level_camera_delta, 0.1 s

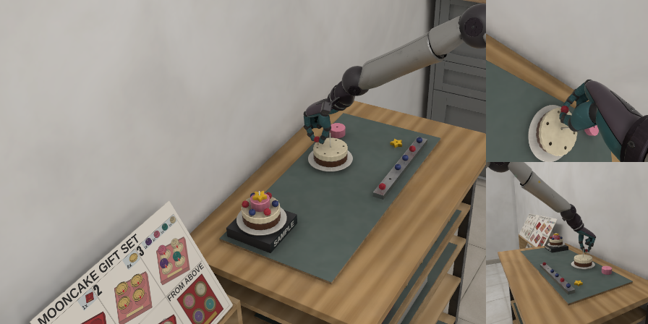R 122 1104 1676, -1 100 0, -78 0 62, 4, tips 15 35 124, 15 62 125, 7 45 63, -10 42 56, -22 42 51. Camera 1191, -5 57 82, 100 8 0

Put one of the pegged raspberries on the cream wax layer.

R497505500500500499496t501507498i501492498m500499500r500500500l500500500
